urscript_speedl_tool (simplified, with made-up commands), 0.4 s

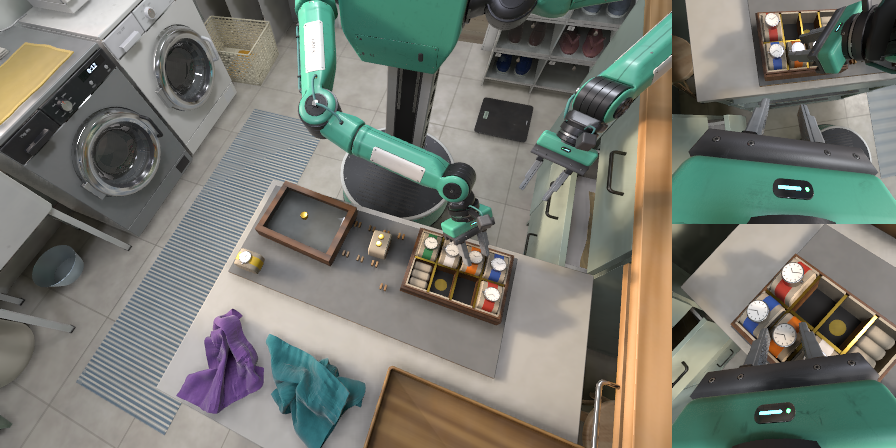R 259 797 284, 30 77 -56, -88 0 -47, 44. L 385 687 400, -36 82 -45, -78 0 63, 43. Camera 884, -10 89 44, 99 12 0

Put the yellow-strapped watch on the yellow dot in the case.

right: speedl(in_tool([0.016, 0.005, -0.027, -0.01, 0.00, 0.02]), a=5)
right: rq_move(154)
left: speedl(in_tool([0.000, 0.000, 0.000, 0.00, 0.00, 0.00]), a=5)
left: rq_move(156)
